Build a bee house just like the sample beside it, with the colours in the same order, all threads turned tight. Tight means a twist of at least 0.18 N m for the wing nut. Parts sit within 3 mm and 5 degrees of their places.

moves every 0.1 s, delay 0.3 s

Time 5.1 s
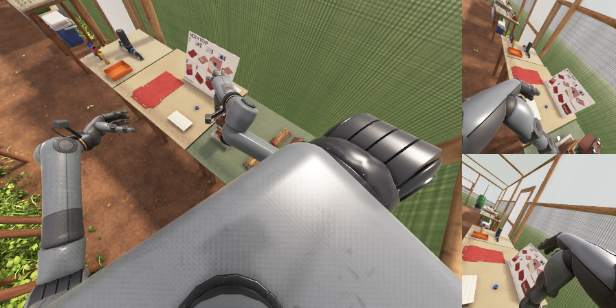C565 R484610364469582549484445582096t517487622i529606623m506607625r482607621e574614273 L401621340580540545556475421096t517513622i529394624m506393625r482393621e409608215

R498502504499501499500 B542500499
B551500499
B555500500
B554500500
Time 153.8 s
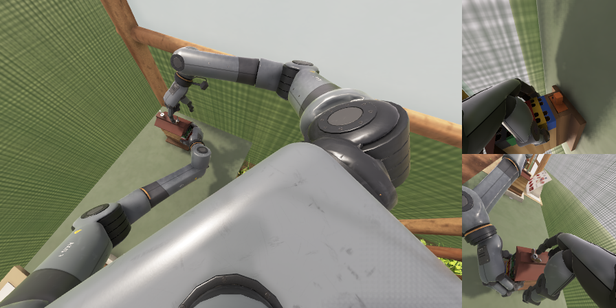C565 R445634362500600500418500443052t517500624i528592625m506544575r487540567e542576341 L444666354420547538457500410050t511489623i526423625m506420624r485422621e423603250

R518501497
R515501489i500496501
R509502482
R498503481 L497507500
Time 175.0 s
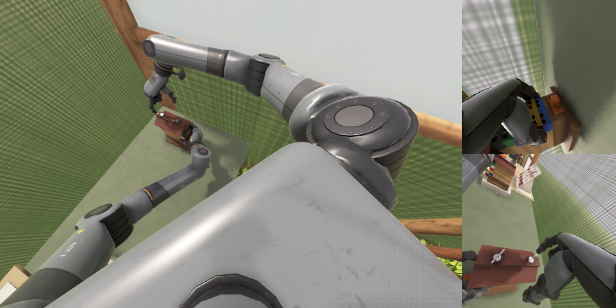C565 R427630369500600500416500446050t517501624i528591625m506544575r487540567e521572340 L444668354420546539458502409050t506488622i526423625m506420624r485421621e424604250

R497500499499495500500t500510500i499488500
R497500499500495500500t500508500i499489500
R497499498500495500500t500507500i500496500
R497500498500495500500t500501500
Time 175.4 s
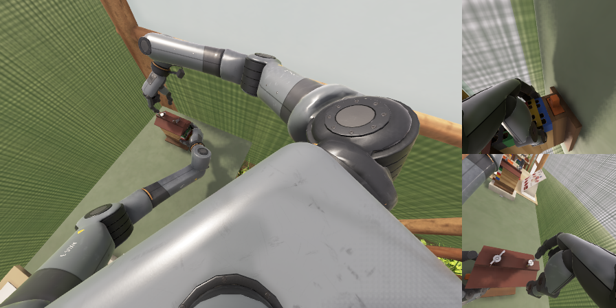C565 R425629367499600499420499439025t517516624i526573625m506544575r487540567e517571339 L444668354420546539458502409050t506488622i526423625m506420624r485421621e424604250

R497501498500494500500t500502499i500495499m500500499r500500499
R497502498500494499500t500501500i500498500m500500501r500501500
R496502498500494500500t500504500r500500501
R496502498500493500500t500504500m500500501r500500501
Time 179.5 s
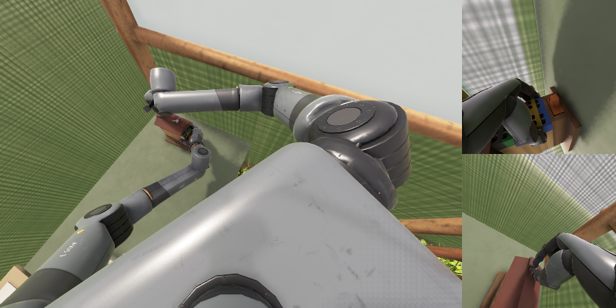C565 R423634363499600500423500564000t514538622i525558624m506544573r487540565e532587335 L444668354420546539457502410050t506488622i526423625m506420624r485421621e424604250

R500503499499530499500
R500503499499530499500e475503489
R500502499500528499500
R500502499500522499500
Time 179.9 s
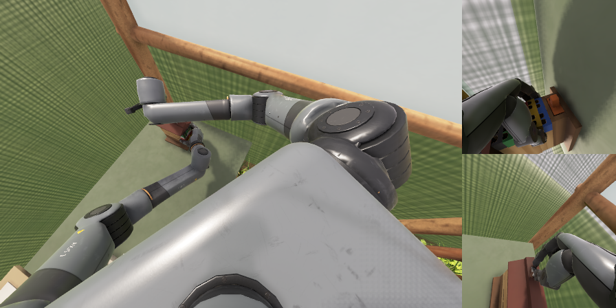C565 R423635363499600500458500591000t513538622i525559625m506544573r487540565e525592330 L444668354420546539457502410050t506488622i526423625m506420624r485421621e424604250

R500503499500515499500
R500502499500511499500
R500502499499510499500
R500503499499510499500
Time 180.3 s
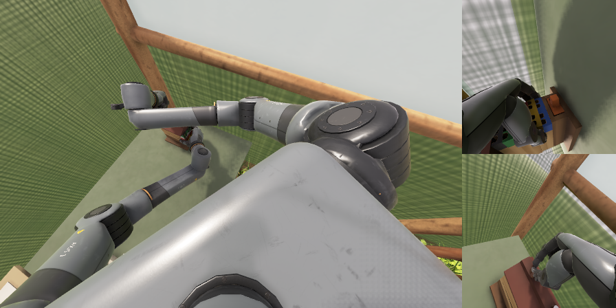C565 R424635363499600500498500600000t512538622i525559625m506544573r487540565e514593325 L444668354420546539457502410050t506488622i526423625m506420624r485421621e424604250

R500502499499510499500
hold
hold
R500502500499486499500t505494502
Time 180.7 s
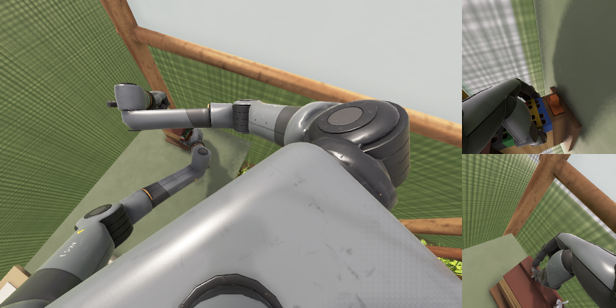C565 R424635363499600500513500599000t512538622i525559625m506544573r487540565e510592323 L444668354420546539457502410050t506488622i526423625m506420624r485421621e424604250

R499502500499471499500t505493502i500502500m500500501e526499514
R499501500499470499500t504492502i500504500r500500501
R499500501500476499500t503491502i500505500m500500501
R499497501500485500500t502494501m500500501
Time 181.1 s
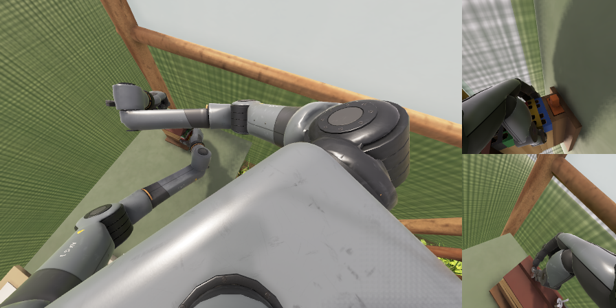C565 R424635363500600500501500600000t513538622i525559625m506544573r487540565e516592326 L444668354420546539457502410050t506488622i526423625m506420624r485421621e424604250

R499494502499492500500t501496500
R500491502t500499500
R500490502500498500500t500498500i500502500
R502494501500491500500
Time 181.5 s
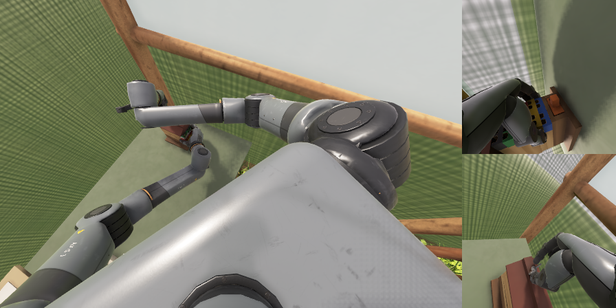C565 R423634362500600500471500596008t516530624i525564625m506544574r487540566e521592329 L444668354420546539457502410050t506488622i526423625m506420624r485421621e424604250

R504498500500481500500
R507500499499471500500
R509500498499464500500e533489514
R510500497499460500500
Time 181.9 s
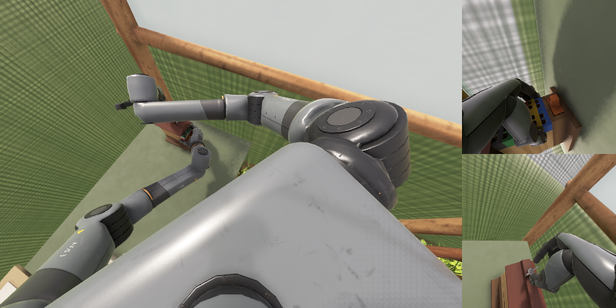C565 R424630362501600500463500593011t517527624i525566625m506544575r487540566e523591330 L444668354420546539457502410050t506488622i526423625m506420624r485421621e424604250

R509499497499459500500
R508500497499459500500
R508500497499460500500
R508501497499459500500
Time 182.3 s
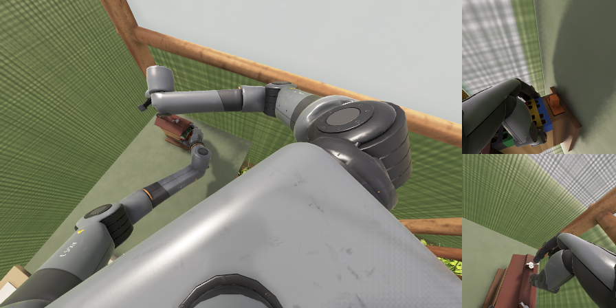C565 R428629360501600500417501556011t517527624i525566625m506544575r487540566e539585337 L444668354420546539457502410050t506488622i526423625m506420624r485421621e424604250

R508501497499459501500
R508501497499460500500
R509502496499460499500
R508502495499459500500
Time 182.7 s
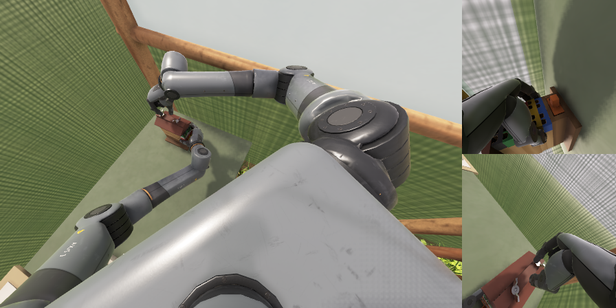C565 R432629358501600500400501498011t517527624i525566625m506544575r487540566e542576341 L444668354420546539457502410050t506488622i526423625m506420624r485421621e424604250

R508502495499458500500
R508503495499458499500
R507503495499460499500
R506502496499466499500
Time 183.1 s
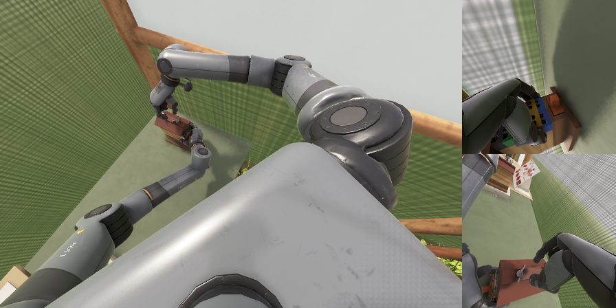C565 R436630356500600501419500441012t517527624i525566625m506544575r487540566e534574342 L444668354420546539457502410050t506488622i526423625m506420624r485421621e424604250

R505502497499475499500
R503501499499486499500
hold
hold
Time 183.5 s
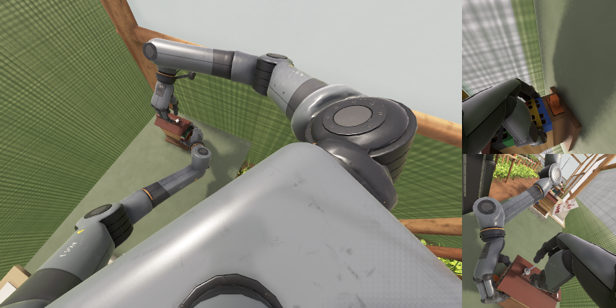C565 R439630354500600500461500408012t517527624i525566625m506544575r487540566e523572341 L444668354420546539457502410050t506488622i526423625m506420624r485421621e424604250

hold
R500505503t500505500i499496500
R500509503501500500500
R500512503t500502500i500498500
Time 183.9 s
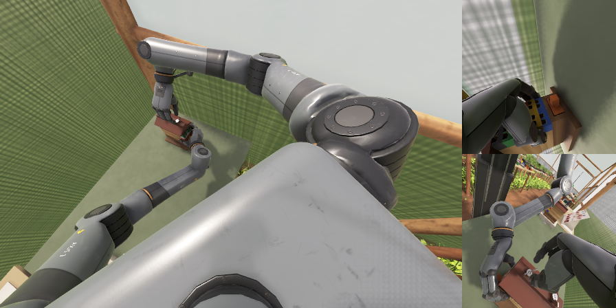C565 R440630353500600499469499405012t517527624i525566625m506544575r487540566e522572341 L444668354420546539457502410050t506488622i526423625m506420624r485421621e424604250

R500512502t501507498i500494498m500500499
R500508501t500501500i500499500m500501500
Rt501504499i500496499m500500499
Rt501507498i500493498m500500497r500500497
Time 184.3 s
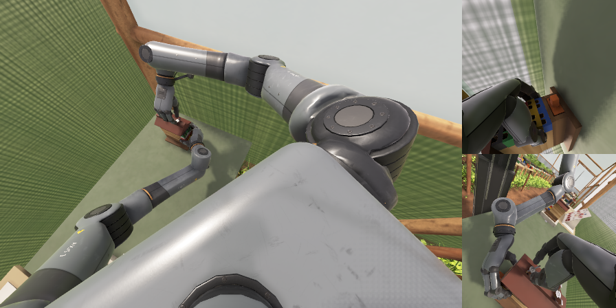C565 R440634354500600500469500405006t517531624i525563625m506544575r487540566e521573340 L444668354420546539457502410050t506488622i526423625m506420624r485421621e424604250

Rt501512496i499489496
R500501502500502500500t499496501i500503501m500500501r500500501
R500502502500512500500t499492502i501508503m500500503
R500502502500523500500t499488503i501510503e525504504
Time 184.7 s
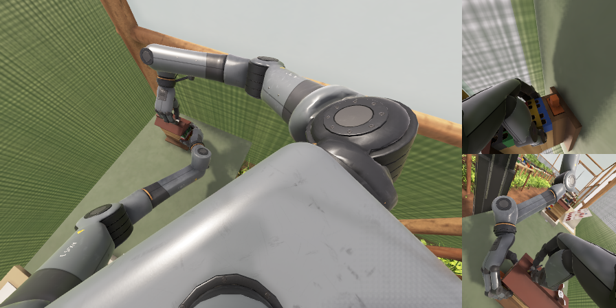C565 R440635354500600500469500405000t518537622i524556623m506544573r487541565e521573340 L444668354420546539457502410050t506488622i526423625m506420624r485421621e424604250

R500502503499528500500i501507502
R500501502499529500500t500499500i500501500
R500501502500529501500t500502500i500498500
R500500502500528501500
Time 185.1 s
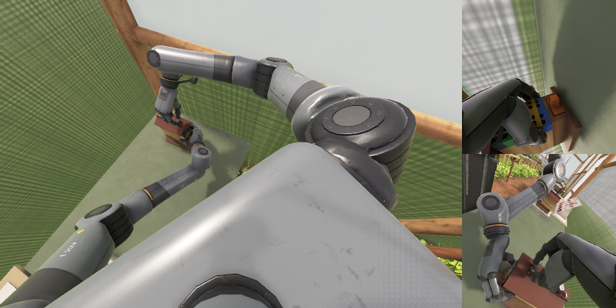C565 R440635354501600500443501418008t516529624i525564625m506544575r487540567e530575341 L444668354420546539457502410050t506488622i526423625m506420624r485421621e424604250

R501500502500528500500t501503500i500497500e527500500
R501501501500528500500i500497499
R500501501500529501500t502503499
R500501501500529501500t502503499i499496499
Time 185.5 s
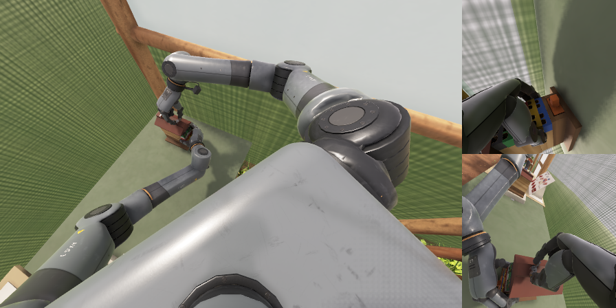C565 R440635354501600500414501449008t515530624i525563626m506544575r487540567e542576341 L444668354420546539457502410050t506488622i526423625m506420624r485421621e424604250

R500501501500528500500t503504499
R500501501500528500500
R500501500500529500500i500496499
R500501500500529500500t504505499
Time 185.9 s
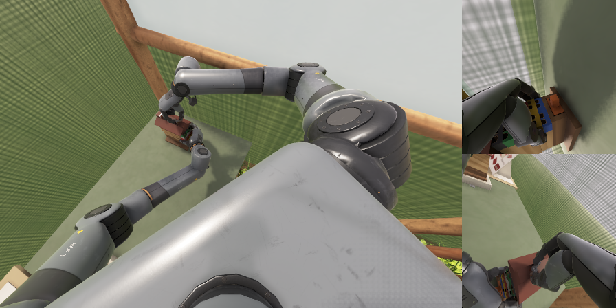C565 R440635354501600501401501490007t515530624i525562625m506544575r487540567e550578339 L444668354420546539457502410050t506488622i526423625m506420624r485421621e424604250

R500501500500529500500
R500501500500529500500i500496498
R500501499500529500500t505505499
R500500499500529500500
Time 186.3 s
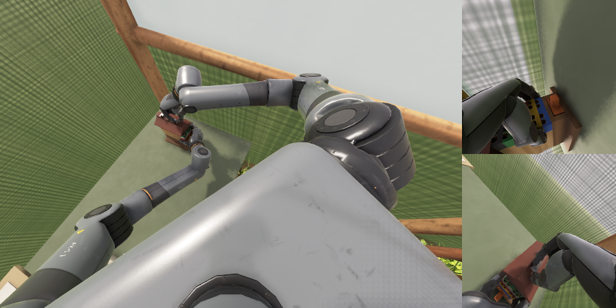C565 R441635354501600500404500527006t515530624i525562625m506544575r487540567e553583336 L444668354420546539457502410050t506488622i526423625m506420624r485421621e424604250

R499500499500529500500
R499501500500530500500t503504499i500497499
R499500500500530499500t503507498i500494498m500500498r500500498
R499500499500529499500t503511497i499490497m500500497r500500497e477511492
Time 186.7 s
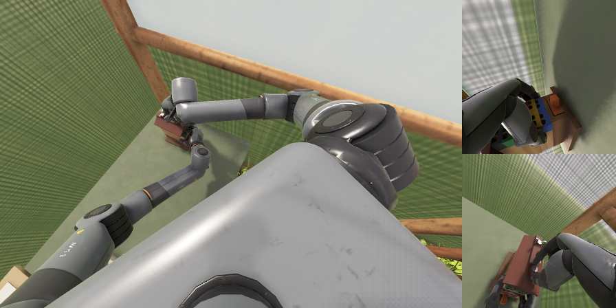C565 R441635354500600500427500569005t515531623i525562625m506544575r487540567e550593330 L444668353420546539457502410050t506489622i526423625m506420624r485421621e424604250

R499500500500529499500
R499500500500528499500i499489497m500500497r500500497
R499500500500522499500i499490497m500500497r500500497
R499500501500515499500
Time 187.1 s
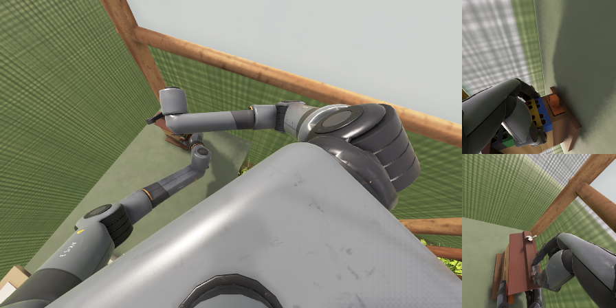C565 R442635354500600500458500591003t511533622i525561624m506544573r487541564e544597327 L444668354420546539457502410050t506489622i526423625m506420624r485421621e424604250

R500500501500511499500t507506499i500494498m500500497r500500497
R500500501500511499500t507504500i500496499m500500497
R500500501500511499500t507503500i500497499m500500497r500501498
R500500501500510499500t507502500i500498499
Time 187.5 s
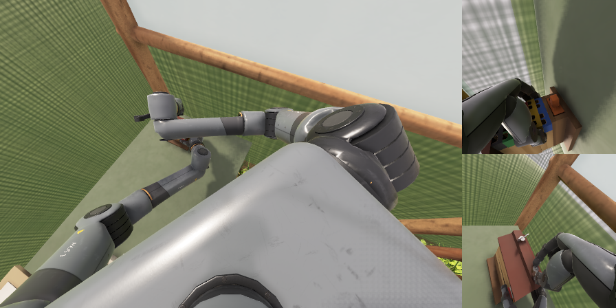C565 R442635353500600500486500599001t510534622i525559624m506544569r487541561e535601323 L444668354420546539457502410050t506489622i526423625m506420624r485421621e424604250

R500501501500500500500i500499500m500500501r500501501
Rm500500502r500500502
Rm500500503
Rr500499502
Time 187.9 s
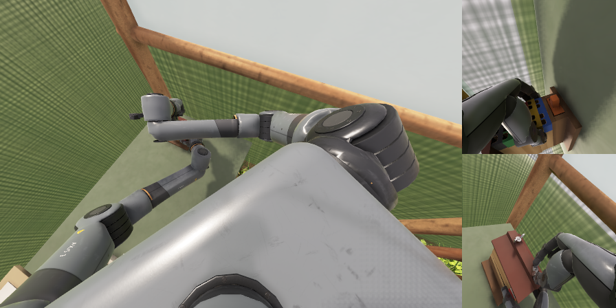C565 R442635353500600501495499600002t511533622i525560624m506544567r487542559e533602322 L444668354420546539457502410050t506488622i526423625m506420624r485421621e424604250

hold
R499501502500500500500i500498499 Lt506465493i499517497m501510498r501505500
R499501502499489500500t506501500i500499499m500500501r500500501 Lt502483499i500508499m500505499r500502500
R499501502499475499500t505498501i500501500m500500503r500500503 L499505500t500501500i500499500m500500501r500499500
R499500502499471499500t504496501i500504501m500500505r500500504 Lt500501500m500499500
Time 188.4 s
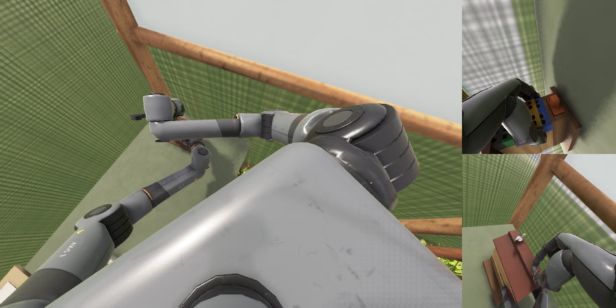C565 R442635353500600501493499600003t512533622i525560625m506544569r487541562e533602322 L444668354420546539457502410050t506488622i526423625m506420624r485421621e424604250

R499499502499474500500t503496501r500500504e522489511 Lt501501500i500499500m500498500r500498500
R499496501500482501500i500503500 Lt502501500i500499500m500498500r500497500
R500492500500490500500 Lt502502500i500497500m500496500r500496500
R500491499500496500500 Lt507506501i501490500m500491500r499491500
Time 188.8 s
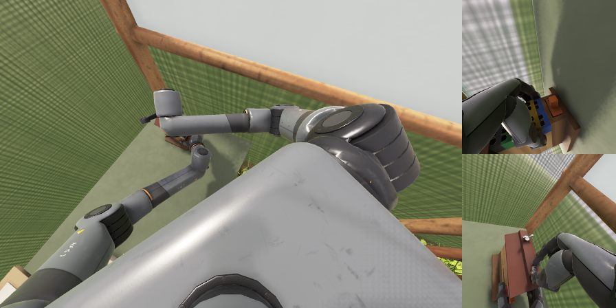C565 R441635354501600500456501590007t516530623i525563625m506544574r487541566e542598326 L444669353420546538457500410056t504492622i526421625m506419625r484420621e424604249

R500489500 Lt509511501i502484500m500486500r499487500
R500490501 L501499499t509511501i501485500m500486500r499487500
R501491500 L504497498t506506501i501492500m500492500
R504488498502500502500 L509494495i500498500m500499500
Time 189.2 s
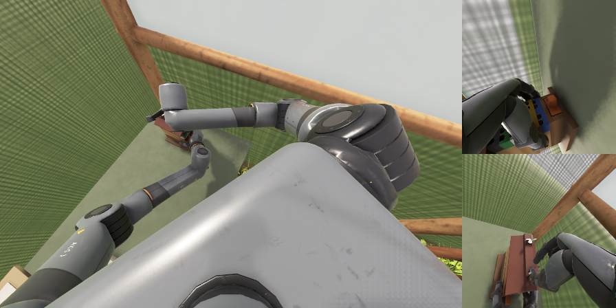C565 R441631354500600500448500585009t517528624i525564625m506544575r487541567e545596327 L444669353420547538457500410072t510499623i527411625m506409625r484411621e424604250

R508483497504499504500 L515491493t501499500m500501500
R514480495507499508500 L520489490i500501500
R518477494510499511500 L523488488
R520477493513499513500e538498491 L523487483
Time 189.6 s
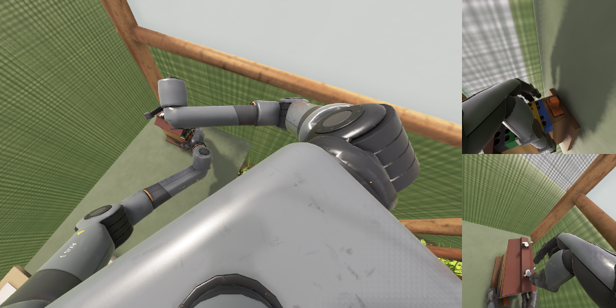C565 R443626353497600503447496585009t517528624i525564625m506544575r487541567e547595328 L448667351420547538457500410085t516505624i528403625m506403625r483403621e425605249

R520479492514498514500e540497488 L523487477
R518481492512498513500e537498486 L521488468
R517481493510498512500e532497487 L520488460
R513485494507499508500 L513488456
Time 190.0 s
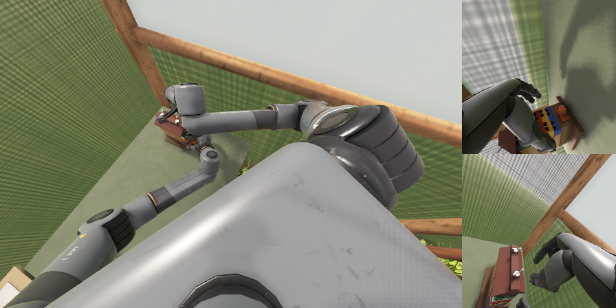C565 R449617351481596518448474582009t517528624i525564625m506544575r487541567e558595325 L456662345420547538457500410084t516504623i528404625m506403625r483403621e425606247

R509490496504500504500 L505486457e485503478
R504495499502500502500 L492485462e478498479
R501499500 L480485467e473494477
L468486476e469489477
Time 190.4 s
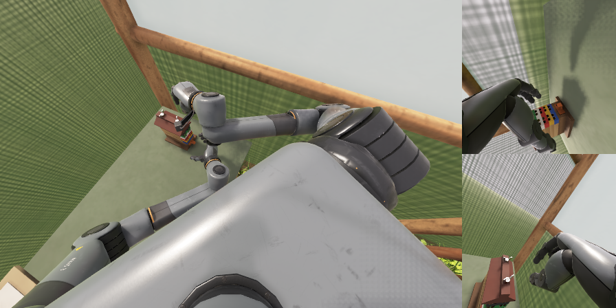C565 R456608349466589531452456576009t517528624i525564625m506544575r487541567e573594320 L463655326420547538457500410084t516504623i528404625m506403625r483403621e420609237

L459487485e466483479
L456489492
R500500500 L457490498
L466493501
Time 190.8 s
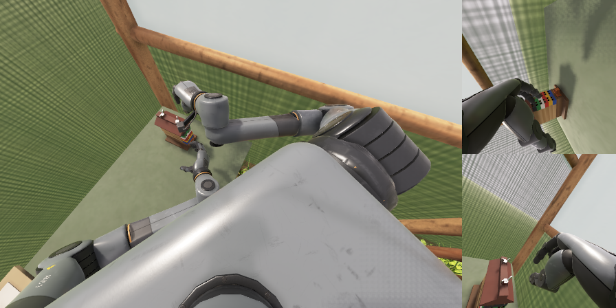C565 R456608349466589531452455575009t517528624i525564625m506544575r487541567e574593319 L453650315420547538457500410084t516504623i528404625m506403625r483403621e410607229

L477496502
L488498501
hold
hold
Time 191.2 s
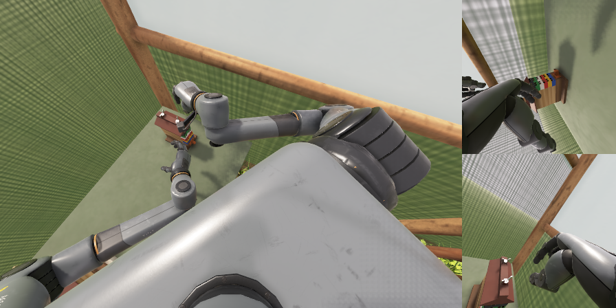C565 R457608349466589531452455575009t517528624i525564625m506544575r487541567e574593319 L436646314420547538457500410084t516504623i528404625m506403625r483403621e397598221

hold
hold
hold
R501499499
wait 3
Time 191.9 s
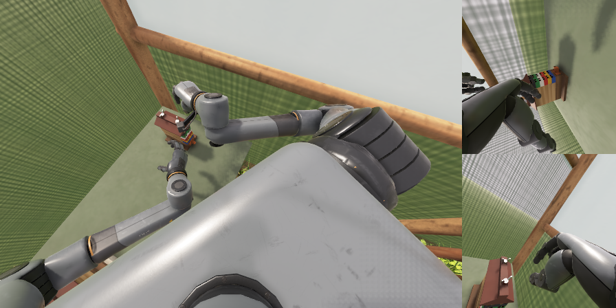C565 R457608349466589531452455575009t517528624i525564625m506544575r487541567e574593319 L435646314420547538457500410084t516504623i528404625m506403625r483403621e396597220

hold
hold
hold
hold
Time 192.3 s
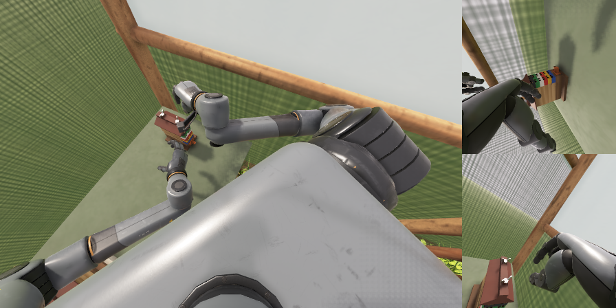C565 R457608349466589531452455575009t517528624i525564625m506544575r487541567e574593319 L435646314420546538457500410084t516504623i528404625m506403625r483403621e396597220

hold
hold
hold
hold
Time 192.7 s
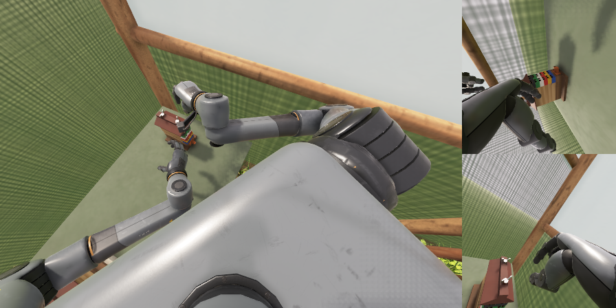C565 R457608349466589531452455575009t517528624i525564625m506544575r487541567e574593319 L435646314420547538457500410084t516504623i528404625m506403625r483403621e396597220

hold
hold
hold
hold
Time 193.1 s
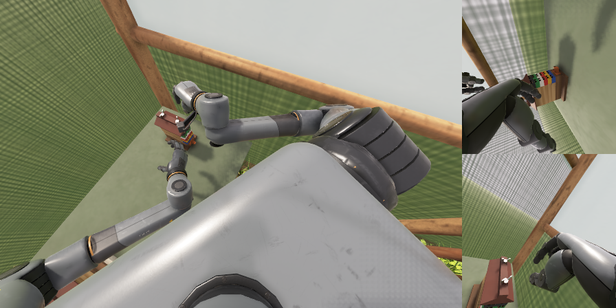C565 R457608349466589531452455575009t517528624i525564625m506544575r487541567e574593319 L435646314420546538457500410084t516504623i528404625m506403625r483403621e396597220

done
